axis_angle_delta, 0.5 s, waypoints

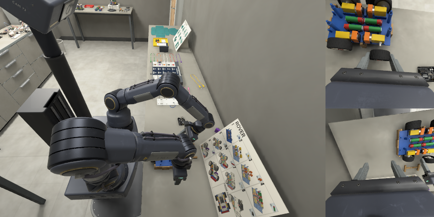R 362 -187 192, 0 0 -100, 2 100 0, 66. L 434 77 50, -57 0 -82, 0 100 0, 56. Base. Camera 263 -437 853, 7 70 -71, 100 -5 4

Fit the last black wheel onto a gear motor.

right position: 0.0 0.0 0.0; rotation: -0.48 -0.83 -0.27 0.5
left position: -0.9 0.0 0.2; gripper: 4.7
base: 0.0 0.0 0.0
